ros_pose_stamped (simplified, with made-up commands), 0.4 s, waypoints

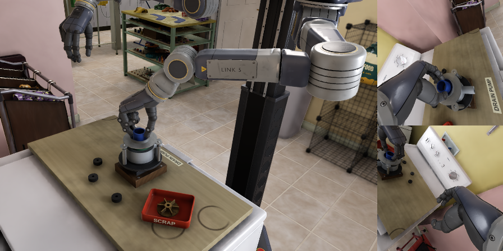R 484 -325 273, 0 0 -100, 88 47 0, 46, tips 15 17 124, 23 77 125, 6 77 125, -10 40 66, -22 39 59. L 508 -3 156, 0 0 -100, -45 89 0, 26, tips 14 -24 124, 24 -65 125, 6 -65 125, -10 -43 56, -22 -42 51. Base. Camera 913 550 567, -64 -59 -49, -71 70 7
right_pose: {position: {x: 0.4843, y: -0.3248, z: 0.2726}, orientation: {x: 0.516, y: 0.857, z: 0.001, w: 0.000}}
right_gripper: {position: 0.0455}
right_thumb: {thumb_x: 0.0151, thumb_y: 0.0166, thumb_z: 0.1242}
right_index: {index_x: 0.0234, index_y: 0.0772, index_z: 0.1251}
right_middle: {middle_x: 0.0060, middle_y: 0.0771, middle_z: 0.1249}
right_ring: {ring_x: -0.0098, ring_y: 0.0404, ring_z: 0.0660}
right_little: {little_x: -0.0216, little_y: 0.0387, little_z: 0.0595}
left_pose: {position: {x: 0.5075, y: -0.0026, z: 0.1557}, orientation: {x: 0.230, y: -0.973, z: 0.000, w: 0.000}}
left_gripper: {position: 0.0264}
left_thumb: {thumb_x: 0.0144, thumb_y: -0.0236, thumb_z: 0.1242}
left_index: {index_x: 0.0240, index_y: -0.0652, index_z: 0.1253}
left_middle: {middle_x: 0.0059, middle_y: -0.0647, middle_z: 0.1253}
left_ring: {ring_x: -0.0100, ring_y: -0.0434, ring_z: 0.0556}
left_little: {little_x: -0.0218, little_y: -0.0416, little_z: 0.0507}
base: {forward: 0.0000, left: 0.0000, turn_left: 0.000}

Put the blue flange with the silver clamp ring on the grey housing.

right_pose: {position: {x: 0.4843, y: -0.3243, z: 0.2727}, orientation: {x: 0.516, y: 0.857, z: 0.001, w: 0.001}}
right_gripper: {position: 0.0460}
right_thumb: {thumb_x: 0.0153, thumb_y: 0.0165, thumb_z: 0.1242}
right_index: {index_x: 0.0234, index_y: 0.0758, index_z: 0.1245}
right_middle: {middle_x: 0.0060, middle_y: 0.0779, middle_z: 0.1248}
right_ring: {ring_x: -0.0099, ring_y: 0.0403, ring_z: 0.0655}
right_little: {little_x: -0.0211, little_y: 0.0388, little_z: 0.0586}
left_pose: {position: {x: 0.5064, y: -0.0024, z: 0.1473}, orientation: {x: 0.230, y: -0.973, z: 0.000, w: 0.002}}
left_gripper: {position: 0.0121}
left_thumb: {thumb_x: 0.0152, thumb_y: -0.0380, thumb_z: 0.1211}
left_index: {index_x: 0.0228, index_y: -0.0574, index_z: 0.1231}
left_middle: {middle_x: 0.0064, middle_y: -0.0579, middle_z: 0.1224}
left_ring: {ring_x: -0.0101, ring_y: -0.0437, ring_z: 0.0555}
left_little: {little_x: -0.0211, little_y: -0.0407, little_z: 0.0516}
base: {forward: 0.0004, left: 0.0004, turn_left: 0.000}
